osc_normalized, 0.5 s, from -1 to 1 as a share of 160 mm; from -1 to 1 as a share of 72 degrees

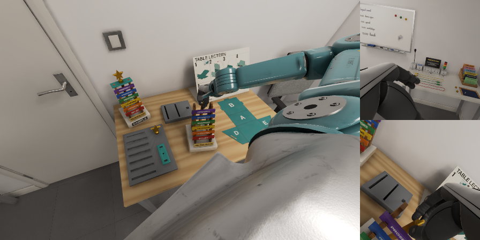R 367 -439 1022, 0 1 -100, 88 -47 0, 8, tips 14 36 124, 21 59 124, 4 58 125. L 381 484 1345, 75 14 -64, 15 -99 -4, 96, tips 15 12 123, 21 -106 124, 4 -106 125. Base. Head -42 51. Camera 90 -51 1478, 47 -42 -77, -67 -75 0

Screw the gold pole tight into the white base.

[0.011, -0.013, 0.002, 0.001, -0.003, -0.804, 1.00, 0.000, 0.000, 0.000, 0.000, 0.000, 0.000, 0.000, 0.000, 0.000, 0.000, 0.000, 0.000, 0.000, 0.000, 0.000, -1.00, 0.000, 0.000, 0.000, 0.000, 0.000, 0.000, 0.000, 0.000, 0.000, 0.000, 0.000, 0.000, 0.000, 0.000]
